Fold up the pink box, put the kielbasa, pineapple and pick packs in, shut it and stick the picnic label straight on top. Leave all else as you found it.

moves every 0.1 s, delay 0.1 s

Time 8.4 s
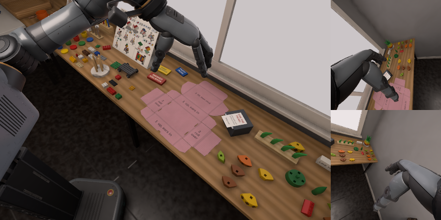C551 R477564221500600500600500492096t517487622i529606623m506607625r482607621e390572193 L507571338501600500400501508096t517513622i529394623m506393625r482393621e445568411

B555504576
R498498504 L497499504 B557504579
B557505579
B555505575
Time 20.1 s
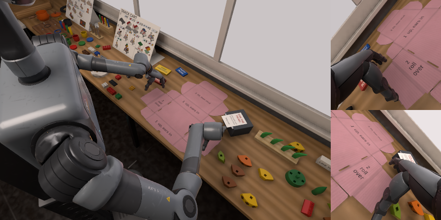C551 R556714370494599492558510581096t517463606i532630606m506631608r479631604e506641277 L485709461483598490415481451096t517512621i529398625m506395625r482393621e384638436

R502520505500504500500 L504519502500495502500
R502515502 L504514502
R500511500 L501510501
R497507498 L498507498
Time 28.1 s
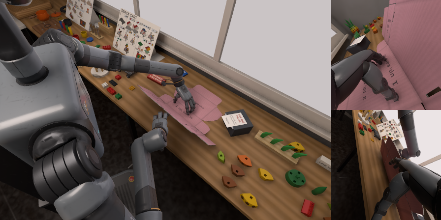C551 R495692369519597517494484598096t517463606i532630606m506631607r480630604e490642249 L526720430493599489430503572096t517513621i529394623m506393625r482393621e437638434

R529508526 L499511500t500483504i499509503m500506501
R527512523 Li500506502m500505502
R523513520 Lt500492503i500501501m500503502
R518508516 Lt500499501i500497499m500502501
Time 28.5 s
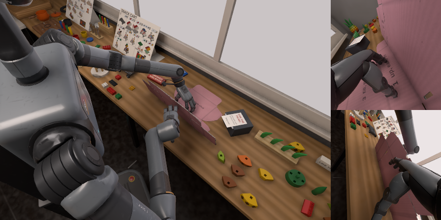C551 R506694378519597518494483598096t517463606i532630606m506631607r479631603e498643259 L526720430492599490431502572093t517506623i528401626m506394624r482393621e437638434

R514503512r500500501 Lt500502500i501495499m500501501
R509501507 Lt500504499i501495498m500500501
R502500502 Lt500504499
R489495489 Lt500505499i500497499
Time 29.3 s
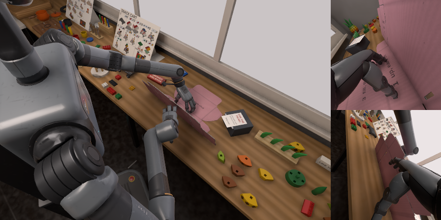C551 R505693377519597518494483598096t517463606i532630606m506631607r480630605e496642255 L526720430492599490431502572095t517508623i529397625m506394623r482393621e437638433

R467516469496500504500e480497474 Li500498499
R471528473497500504500e478500479 Lt500501500
R476532477497500504500e479502485
R474529475495500505500
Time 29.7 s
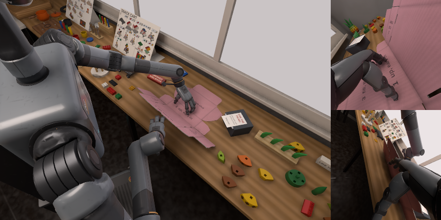C551 R489695363514598513495487599096t517463606i532630606m506631607r479631604e487641244 L526720430493599490431502572096t517511622i529397624m506394623r482393621e437638433

R472518474494500506500
R481494483495500505500
R494475493497500503500
R501479499
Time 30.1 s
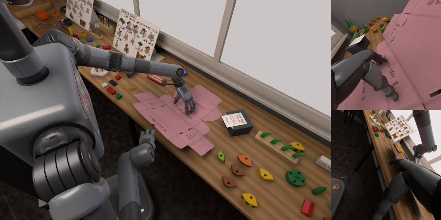C551 R477705352507600507495494600096t517463606i532630606m506631607r479631604e481640238 L526720430493599490431503572096t517512622i529399625m506394623r482393621e437638433

hold
Rr500499500
hold
hold
hold
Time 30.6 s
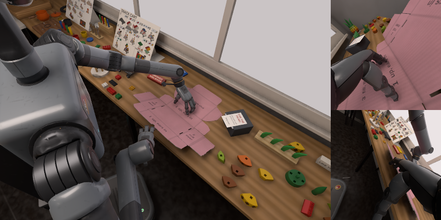C551 R476698351506600505495495600096t517463606i532630606m506631607r480630604e482638237 L526720430493599490431503572096t517512622i529399625m506394623r482393621e437638433

R503501502
R504502503
hold
hold
hold
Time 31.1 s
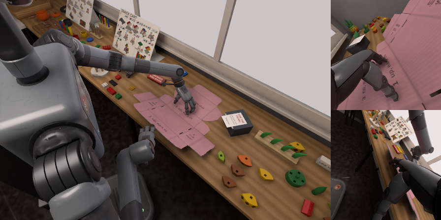C551 R477698352506600505495495600096t517463606i532630606m506631607r480630604e483638238 L526720430493599490431503572096t517512622i529399625m506394623r482393621e437638433

R516496514501494497500t500504503i500496504m500496504r500497504 L491485510t500501500i501495498m500499501r500499500
R530491527503488494500t500505503i499495504r500496505 L483462519t500509496i501487494m500491497r499492495
R533490534504485493500i499496504m500496504r500496504 L479451528501497501500t500520489i503476487m500481489r499486491
R527494533504485493500t500504505i499496504m500495504r501495504 L472456534500495500500t500523485i503474483m500479485r498479485
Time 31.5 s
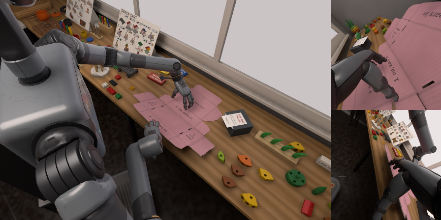C551 R484696357509599508486493599096t517466608i531627609m506628610r480628607e490637242 L523713434491599491430500572096t517513622i529397624m506391623r482391620e431636439

R523497535503485492500t500505504i500497502m500498501 L468460540499494500500e464479522
R519501537502486492500t500501501m500498501 L468466542498493500500i501490490m500492492r499490491e469478518
R515505541502487493500t500500501i500499501m500499501 L471476541497491501500i501496495m500496497
R511509543502487493500t500499500 L474486536494488503500
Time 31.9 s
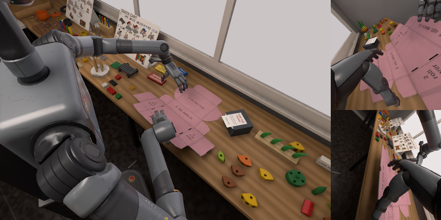C551 R495695375519597516461492592096t517470612i531622612m506624613r480623610e505634257 L508694453493599488423502564096t518526616i532371608m506370608r480370605e414628449

R508513538502486493500 L480492524489484505500t500507493
R505516530503486492500 L485496511486481507500t500503497
R503524518506488490500 L489497504484480508500
R502534508508489490500 L490496503484480509500
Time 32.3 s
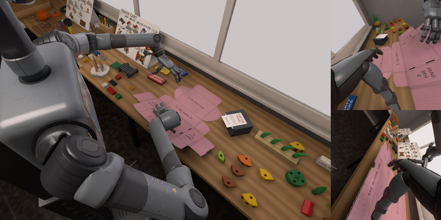C551 R499702391526593524442495581096t517470612i531623613m506624614r480623611e512633275 L500691461490595469409504542096t517536607i532370606m506369607r480370604e407625450

R501543502509490490500 L491495502484480509500
R500545500509491491500 L492496502483480508500
R501534501505495494500 L494495502483480508500
R503519503 L495494502484480508500
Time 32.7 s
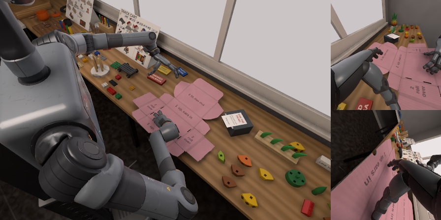C551 R500719393534585539431495572096t517470612i531623613m506624614r480623611e507640278 L497688461492582444401498512096t517536607i532370606m506369607r480370604e404625450

R504512503 L497493502484480508500e489495502
R503510502 L498493502484480508500
R502506501 L500492503483480508500
R501503500 L502492504483479508500
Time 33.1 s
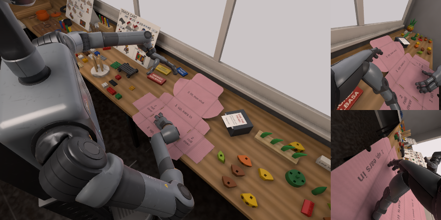C551 R501724394535585540431495572096t517469612i531623613m506624614r480623611e505643281 L496685461502565424403484484096t517536607i532370606m506369607r480370604e399624451

R501502500500500500500i500499500 L504492506484479508500
Rt500501501 L506492507484480508500
Ri500499500 L508492509483480508500
L508493510484480508500
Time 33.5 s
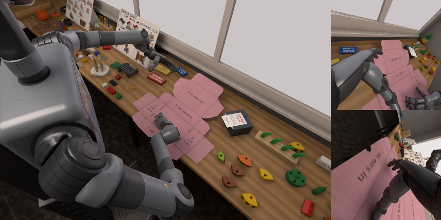C551 R501724395535585540431494572096t517469612i531623612m506624614r480623611e505643281 L499680464521546414415465461096t517536607i532370606m506369607r480370604e395622451

R501502499 L509493510484480508500
Ri500498501 L510494511484480508500e498491503
Rt501502502 L511495512484479508500e500491504
L511496513484479508500e500492503
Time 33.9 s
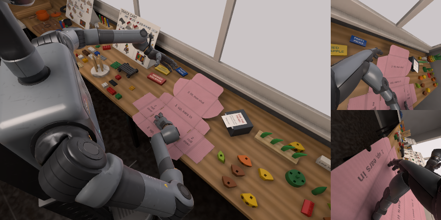C551 R501724395535584540431494572096t516469612i531623612m506624614r480623611e505643281 L504677469543529414435444449096t517536607i532370606m506369607r480370604e394619452

L511497514484480508500e501492503
Ri500498502 L512497514484480507500e503492504
Rt501502501 L512498515483479508500
L510502514485481506500
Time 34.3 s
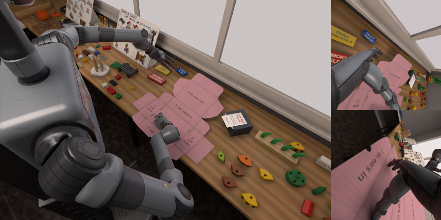C551 R501724394535584540431495572096t517469613i531623612m506624614r480623611e505643281 L509675475565515425459424449096t517536607i532370606m506369607r480370604e395616453

Rt501503501 L503513507494491497500
L493526500505502487500
Rt501503502i500497501 L487541499511508482500
L485549498512509481500
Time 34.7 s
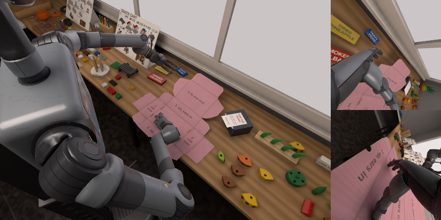C551 R501724394535584540431494572096t517470612i531623613m506624614r480623611e505643281 L510682477571506430456426449096t517536607i532370606m506369607r480370604e396622451

L491534496507506488500
L498512497
hold
L500500500
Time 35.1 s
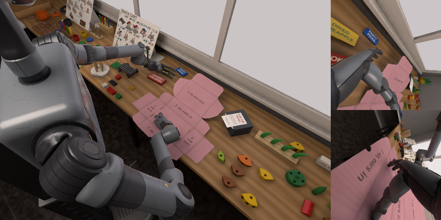C551 R501724395535585541431494572096t517469613i531622613m506624614r480623611e505642281 L506693476567501425442438447096t517536607i532370606m506369607r480370604e402636443

hold
L503501498
L513507485
Rt502503502 L524512470
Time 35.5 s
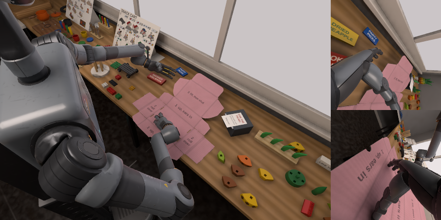C551 R501724395535584540431494572096t517470613i531622613m506624614r480623611e505643281 L507693476567502425442438447096t517536607i532370606m506369607r480370604e402636443

L529510464e505507495
L530505464e505504497
L529501465500501500500e506503497
Ri500498502 L524499464500503500500e505503498
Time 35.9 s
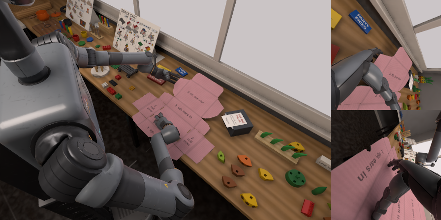C551 R501724395535584540431494572096t517470613i531622613m506624614r480623611e505643281 L519697460566502425442438447096t517536607i532370606m506369607r480370604e404639440

L508494465502507499500e495499501
L492489466503511498500
Rt500503502 L477486469505516498500
Ri500499500 L468485472507519497500
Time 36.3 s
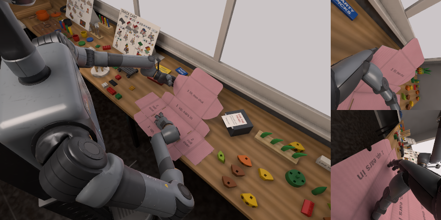C551 R502724395535584540431494572096t518470613i531621614m506624614r480623611e505643281 L521695446559503419436440451096t517536607i532370606m506369607r480370604e402639440

L466487476507520496500
L468490478506520495500i500501500
Ri500500499 L472493480507519494500
Rt500502501 L473494482508518493500e489494502
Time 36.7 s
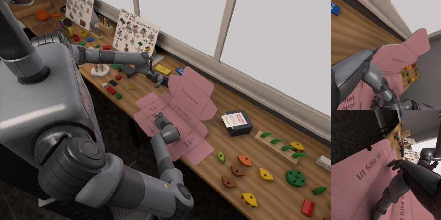C551 R502724395535584540431494572096t517470613i531621614m506624614r480623611e505643281 L504689435532511406420450467096t517536607i532371606m506369607r480370604e393635442

Ri500501500 L471496481509518492500e488494501
L468500479510517491500e485496497
L468507477510513490500i500499500m500501500e482499493
L470515476509510489500r500502503
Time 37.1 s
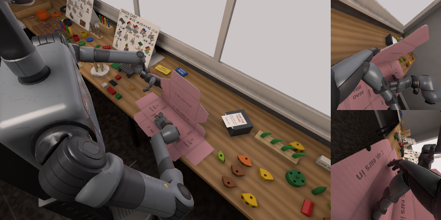C551 R501724395535585540431495572096t517470613i531623613m506624614r480623611e505643281 L490689427511522403408466482096t517536607i532371606m506368607r479367602e386633441

L474522479509508489500r500503503
L477527483510507490500r500504504
L482529488509506491500r501505504
L487527492508506492500
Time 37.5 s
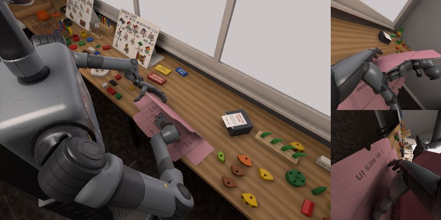C551 R501724394535584540431495572096t517470613i531623613m506624614r480623611e505642281 L479698418506535407402485488096t517536607i532370606m506369607r479368603e379636436

Ri500498501 L493517497r500504503
L497509499
Rt501501501
Ri500497501 L498505500
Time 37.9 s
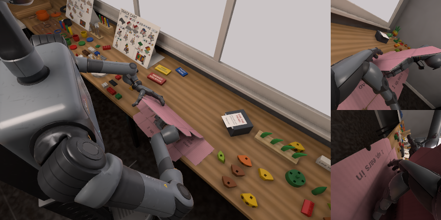C551 R501724394535584540431495572096t516470613i531623613m506624614r480623611e505642281 L477703417505541409401494491096t517536607i532370606m506369607r479368603e379639432

hold
Lr500505503
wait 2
L505498511
Rt502502502 L511492522
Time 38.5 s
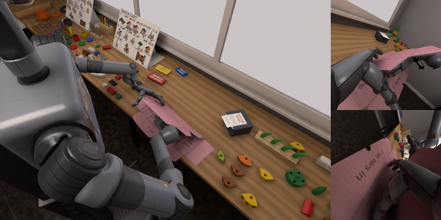C551 R501724394535584540431494572096t516469613i531623612m506624614r480623611e505643281 L477703417505541409401494492096t517536607i532370606m506369607r479369603e378639432

L515491531499500503500r500504503
Rt502503502 L516495535
Ri500497502 L510504537r500501501
L503513539501501500500
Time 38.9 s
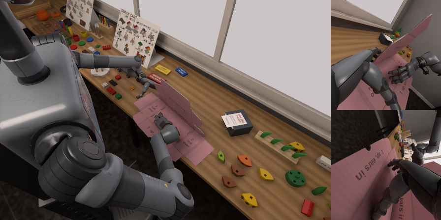C551 R501724394535584540431495572096t517469613i531622612m506624614r480623611e505642281 L483701431504540409401491492096t517536607i532370606m506369607r480373606e386639436

L497521542509507498500r500497498
Rt501503501 L494525543517513496500
L492522541521516496500r500497498
L493517535523517495500
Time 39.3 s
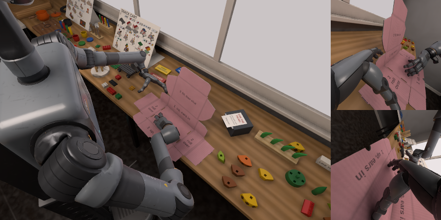C551 R501724395535584541431494572096t517470613i531622613m506624614r480623611e505642281 L481710449495555416400496504096t517536607i532370606m506369607r480371605e402640439

L494510528523517495500r500499499
L495504523523517495500e502489510
L497500519522517495500e494489509
L498499516522516495500e489491507
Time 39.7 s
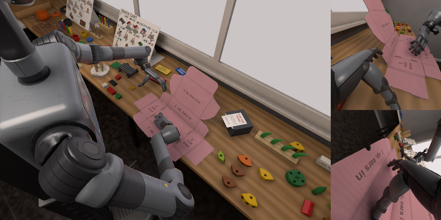C551 R501724395535584541431494572096t517470613i531622613m506624614r480623611e505642281 L478715462482580443404499528096t517536607i532370606m506369607r480369604e411636443

Rt501502502 L501498514522516495500e487492506
L503498512522517495500
Rt501501501 L506497511522517494500
Ri500498501 L507497510522517494500
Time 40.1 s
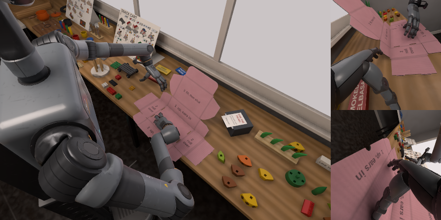C551 R501724395535584540431494572096t517470613i531622613m506624614r480623611e505642281 L479714469480595477414494550096t517536607i532370606m506369607r480369604e406632446

L508497508521516495500
L509496506520515495500
Rt501501501 L506497503512510497500
L502499500504503499500
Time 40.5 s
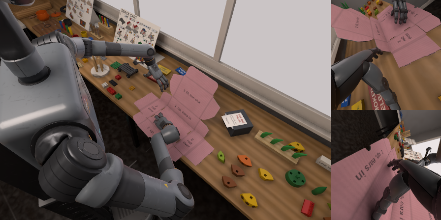C551 R501724395535584541431494572096t517470613i531622613m506624614r480623611e505642281 L483713473486598511426483565096t517536607i532370606m506369607r480369604e401629448

hold
hold
L517510491500502500500
L529516482499503500500
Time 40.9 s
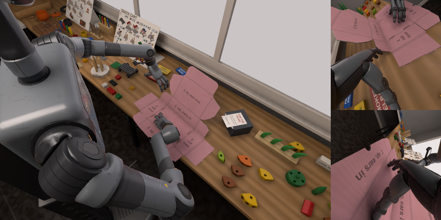C551 R501724395535584541431494572096t517469613i531622613m506624614r480623611e505642281 L483713473487598513427482566096t517536607i532370606m506369607r480369604e400629448

Ri500499501 L514507480498502498500
L491495483497501497500
L481490480496500496500i500496497
L483490476496500496500
